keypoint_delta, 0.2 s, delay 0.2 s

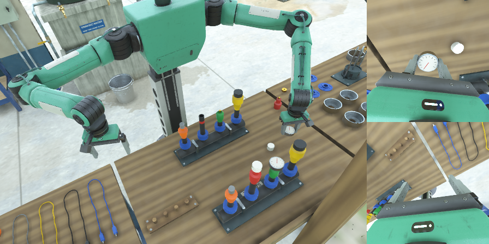R -329 662 507, 1 100 0, -100 1 -7, 108. L 416 910 757, -1 100 0, -99 -1 -11, 51. Base. Camera 983, -8 72 69, 99 11 0

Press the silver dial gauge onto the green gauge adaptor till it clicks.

R500500500 L435408508509500502490500500 B500500500
